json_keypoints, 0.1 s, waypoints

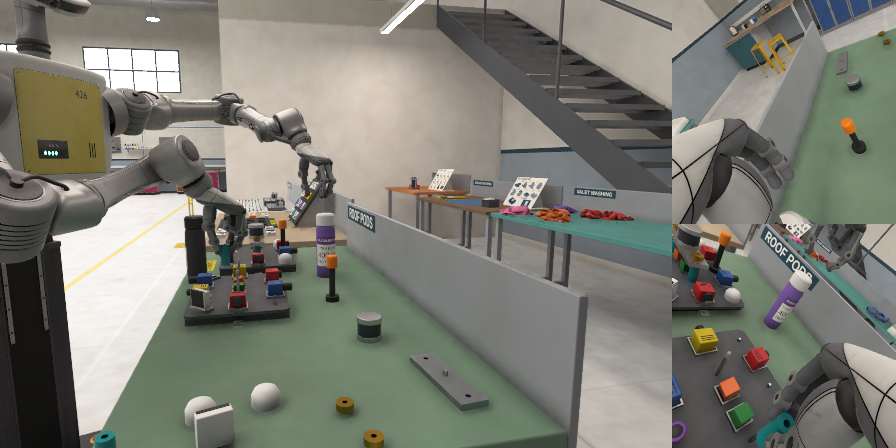R 470 79 153, -1 -1 -100, 56 83 -1, 11, tips 16 34 134, 26 60 135, 6 63 135, -11 47 60. L 586 392 258, 0 0 -100, -94 35 1, 45, tips 14 -20 134, 26 -81 136, 7 -82 136, -11 -43 71. Base. Camera 982 -786 349, -27 95 -15, 96 27 -1
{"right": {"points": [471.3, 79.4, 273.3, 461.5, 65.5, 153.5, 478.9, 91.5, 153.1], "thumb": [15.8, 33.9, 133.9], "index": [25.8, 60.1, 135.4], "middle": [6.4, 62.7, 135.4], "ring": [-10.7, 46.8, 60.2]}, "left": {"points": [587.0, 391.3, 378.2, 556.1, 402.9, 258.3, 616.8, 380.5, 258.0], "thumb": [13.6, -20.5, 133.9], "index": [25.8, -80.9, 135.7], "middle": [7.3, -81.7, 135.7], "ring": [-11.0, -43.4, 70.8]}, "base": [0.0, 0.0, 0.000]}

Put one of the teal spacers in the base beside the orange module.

{"right": {"points": [461.8, 105.0, 278.5, 455.8, 96.9, 158.5, 468.1, 112.7, 158.5], "thumb": [13.9, 45.1, 130.9], "index": [24.6, 54.1, 133.3], "middle": [6.4, 57.6, 132.4]}, "left": {"points": [586.9, 391.2, 378.6, 555.6, 402.2, 258.8, 616.7, 379.5, 258.5], "thumb": [13.4, -19.0, 133.6], "index": [25.8, -81.6, 135.6], "middle": [7.7, -81.8, 135.0], "ring": [-11.0, -44.0, 70.2]}, "base": [0.1, 0.2, 0.000]}
